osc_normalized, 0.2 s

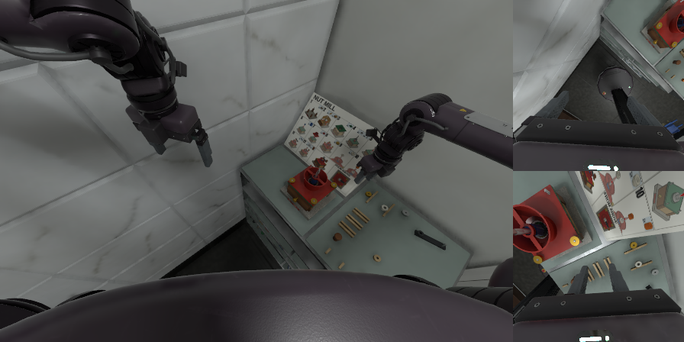R 456 -405 203, 0 1 -100, 24 -97 -1, 38. L 394 147 441, 0 0 -100, -34 -94 0, 110. Base. Camera 128 -5 744, 57 -2 -82, -4 -100 0

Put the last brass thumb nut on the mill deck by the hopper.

[0.077, -0.326, 0.032, -0.002, 0.004, 0.228, 0.31, 0.000, 0.000, 0.000, 0.000, 0.000, 0.000, -1.00, 0.000, 0.000, 0.000]
